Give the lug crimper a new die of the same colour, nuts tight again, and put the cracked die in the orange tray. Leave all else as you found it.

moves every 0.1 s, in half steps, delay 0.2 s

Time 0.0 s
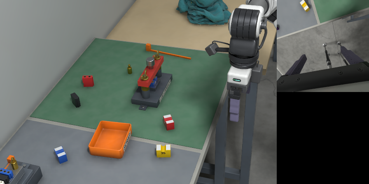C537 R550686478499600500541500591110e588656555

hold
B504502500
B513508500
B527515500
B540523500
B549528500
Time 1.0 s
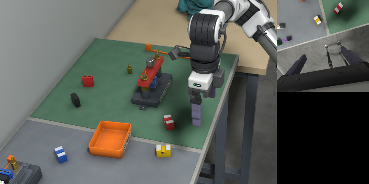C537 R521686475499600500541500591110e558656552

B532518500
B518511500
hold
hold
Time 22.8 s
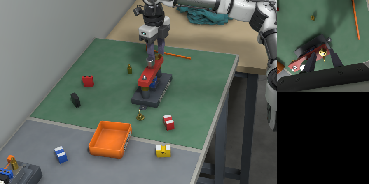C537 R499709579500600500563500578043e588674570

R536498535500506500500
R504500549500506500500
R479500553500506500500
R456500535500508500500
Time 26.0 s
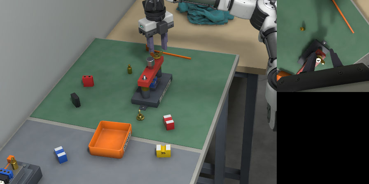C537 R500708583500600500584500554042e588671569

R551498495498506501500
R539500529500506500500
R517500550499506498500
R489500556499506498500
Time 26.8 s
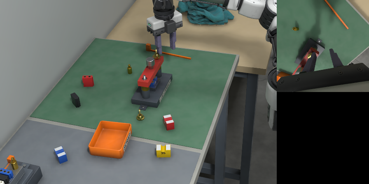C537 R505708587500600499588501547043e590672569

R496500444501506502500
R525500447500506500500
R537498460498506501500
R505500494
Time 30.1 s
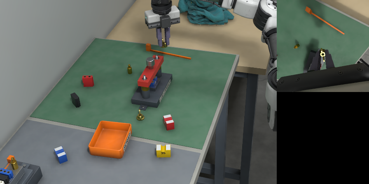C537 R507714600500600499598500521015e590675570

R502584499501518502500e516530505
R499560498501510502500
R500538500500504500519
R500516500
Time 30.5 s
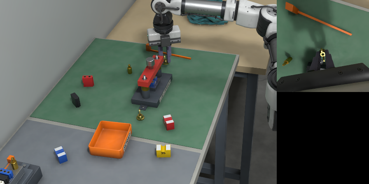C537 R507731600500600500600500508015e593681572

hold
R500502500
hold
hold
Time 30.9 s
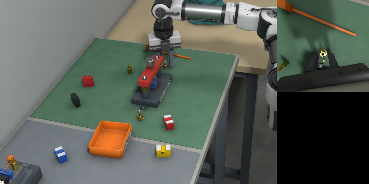C537 R507733600500600500600500508034e593682572

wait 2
R500468500500500500522
R500434500500504500500
R499406498500512500500
R498398494500522500500
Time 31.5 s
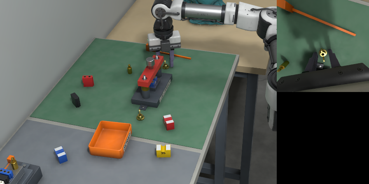C537 R507729600500600500600500508034e592679571

R493398483500526500500
R485406464500528500500
R476428438500528500500
R471452417500528500500
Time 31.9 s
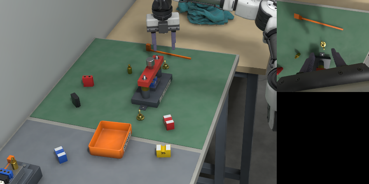C537 R506709597499600500600501493056e589669568

R464476405500526500500
R463494400500526500500
R462512401499520498500
R469528411499514498500
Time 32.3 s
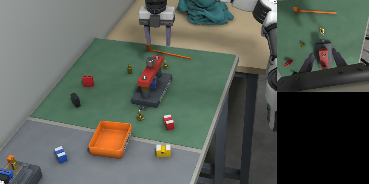C537 R500700581499600500597501474056e586663566

R478550439500508500500
R490566470
R496558491
R499540498
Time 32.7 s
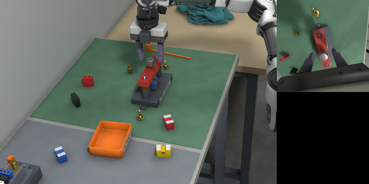C537 R494707565500600501594500465056e584664567

R500518500
hold
hold
R500500500498500501460
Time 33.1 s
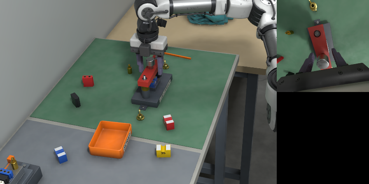C537 R494715565500600501594500465056e584666568

R500500500498500501460
R500500500500500500460
R500500500500500500460
R500500500500500500464
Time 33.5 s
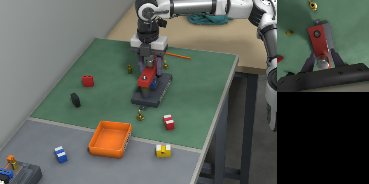C537 R494715565499600500594501465036e584667568

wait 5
R500478500
R500454500
R498432501
R504426499
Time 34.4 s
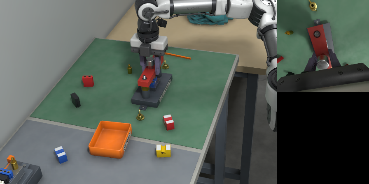C537 R494713565500600500594500465036e584665567

R526432491
R552446479e546470485
R580470470e569498496
R591494465e581526505
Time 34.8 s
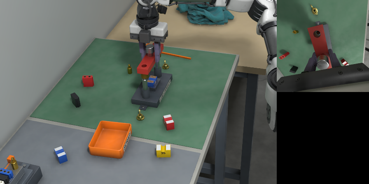C537 R497700564499600500594501465036e588659564

R585530470
R568560474
R541586485499500498500
R517598493
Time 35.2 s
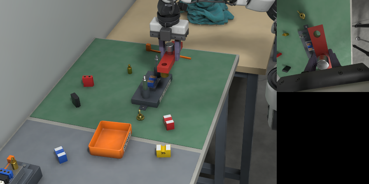C537 R513702557499600500594501465036e603666565

R503594498
R500582497
R502558499
R500540500500500500520
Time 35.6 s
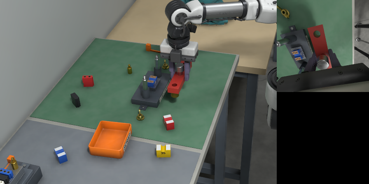C537 R517721556500600500594500465036e607675568

R500518500
hold
hold
hold
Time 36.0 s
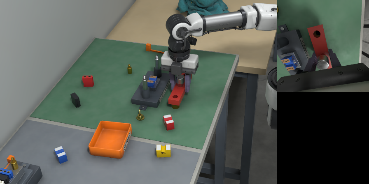C537 R517728556500600500594500465051e607677568

hold
R500466500
R498432501500500500484
R491408504
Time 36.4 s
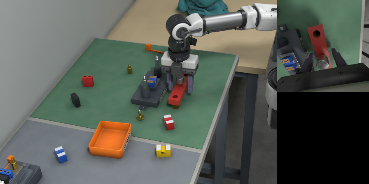C537 R517727556500600500594500465056e607676568

R479408508
R445436520
R417474532
R400510537
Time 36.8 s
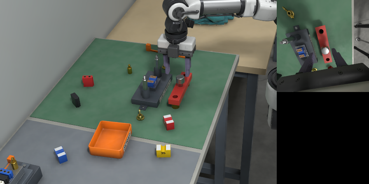C537 R512709558500600500594500465042e601669567

R408532533
R438558524
R470574513
R491568504
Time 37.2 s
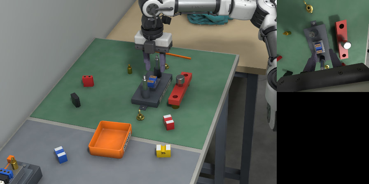C537 R495714564500600499594500465040e584671569

R498546501
R500522500
hold
hold
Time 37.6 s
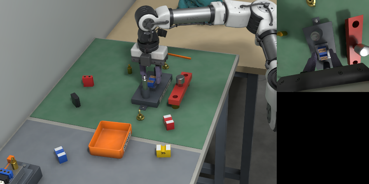C537 R494725565500600500594500465040e584675571

R502500499500500500460
hold
R500500500
hold
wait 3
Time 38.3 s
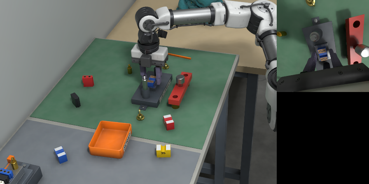C537 R494725565500600500594500465040e584676571

hold
hold
hold
hold
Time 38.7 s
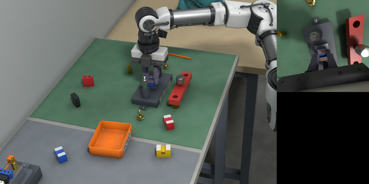C537 R494725565500600500594500465024e584676571

hold
R500482500
R500460500
R500430500
R499414498
R493402488
R483408470
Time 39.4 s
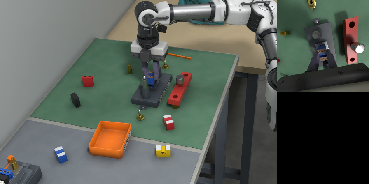C537 R494715565500600500594500465024e583670569

R470438443
R457474418
R450494405e444476482
R447498402
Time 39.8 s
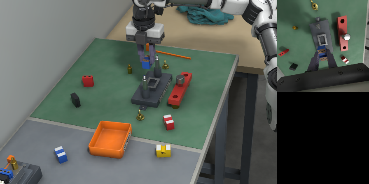C537 R491700559500600500594500465024e578664566

R450498402
R447500402e425502483
R447500402e418516483
R447500402
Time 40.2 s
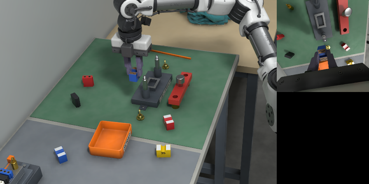C537 R479700537500600500594500465024e562660562

R449500404
R450506405
R453524410501500502500
R458544419
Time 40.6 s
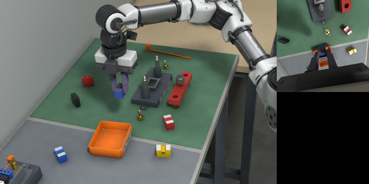C537 R468700517500600500594500465024e546660555

R471562444
R485568469
R494546489
hold
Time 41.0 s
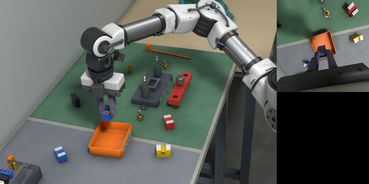C537 R461710502500600500594500465024e536664551

R500500500
hold
hold
hold
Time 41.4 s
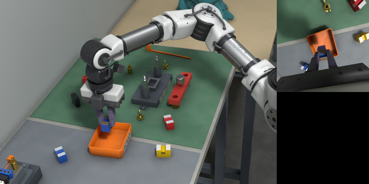C537 R460714502499600500594501465024e536665552

R503524500
R504548499
R504562499499500498500
R502556499
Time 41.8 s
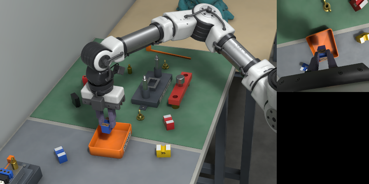C537 R461719502500600500594501465024e536667553

R503544500
R500530500500500500514
R500514500
hold
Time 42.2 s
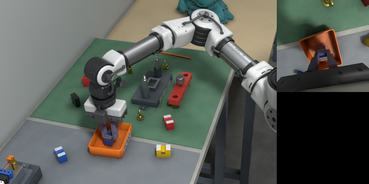C537 R461729502500600500594500465024e535671554

R502500499
hold
hold
hold
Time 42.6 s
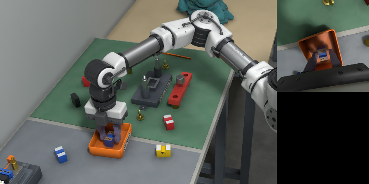C537 R461729501500600500594500465038e535672554

hold
R498468501
R498438501500496500504
R493418498500484500500
R484422495500470500500
R460438487500462500500
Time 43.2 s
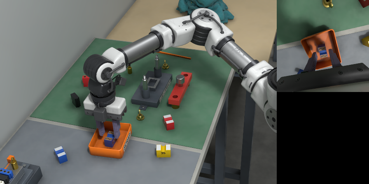C537 R461721502500600500594500467038e535668553

R439458481500462500500
R424480474500462500500
R419494475500462500500
R418502473501462502500
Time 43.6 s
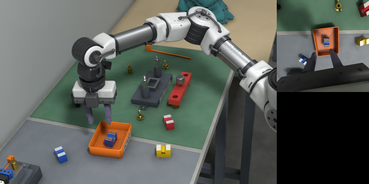C537 R452710499500600499600500492042e526667544

R418504473501462502500
R418512473501462502500
R422522476501462502500
R439538481501464502500
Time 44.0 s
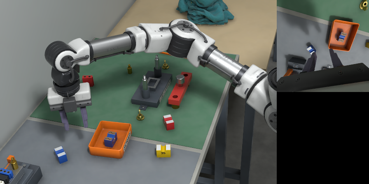C537 R435710493501600500598499519042e513670531

R458550487500468500500
R478538494500478500500
R490516497
hold
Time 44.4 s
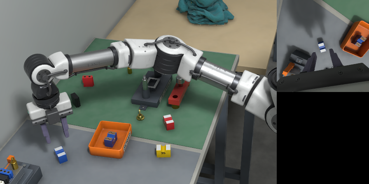C537 R424718489501600500591499542042e506676522

hold
R506522501500502503494
R508542501
R508552501
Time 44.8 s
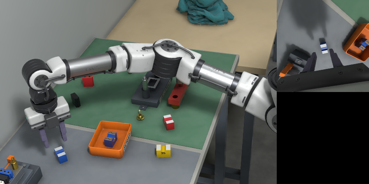C537 R424718489501600500590499544042e506676523

R504546499
R500536500
R500526500
R500514500
